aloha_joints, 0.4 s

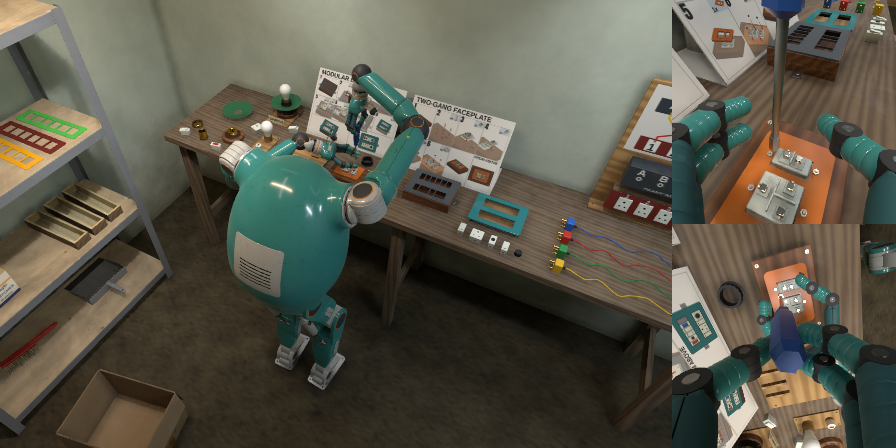R joints 114 32 -66 76 100 -100 -99, 491 32 1065, -2 5 -100, -98 17 3, 12, tips 0 -14 145, 12 17 146, -12 11 146. L joints 33 34 -17 114 75 -51 57, 485 33 914, 37 -87 -33, -92 -39 -1, 50, tips 0 34 145, 12 -33 147, -12 -33 146. Torso joints 450. Base. Camera -874 -666 2171, 59 34 -73, 50 -87 0
[0.570, 0.596, -0.293, 1.994, 1.305, -0.895, 0.990, 0.40, 0.000, 0.034, 0.145, 0.012, -0.033, 0.147, -0.012, -0.033, 0.146, 1.995, 0.552, -1.144, 1.330, 1.752, -1.742, -1.721, 0.09, 0.000, -0.014, 0.145, 0.012, 0.017, 0.146, -0.012, 0.011, 0.146, 0.450, 0.000, 0.000, 0.000]

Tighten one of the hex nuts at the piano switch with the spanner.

[0.586, 0.594, -0.292, 1.984, 1.305, -0.897, 0.992, 0.40, 0.000, 0.034, 0.145, 0.012, -0.033, 0.147, -0.012, -0.033, 0.146, 1.983, 0.522, -1.111, 1.292, 1.717, -1.795, -2.586, 0.00, 0.000, 0.002, 0.137, 0.012, 0.000, 0.140, -0.012, 0.001, 0.142, 0.449, 0.000, 0.000, 0.000]
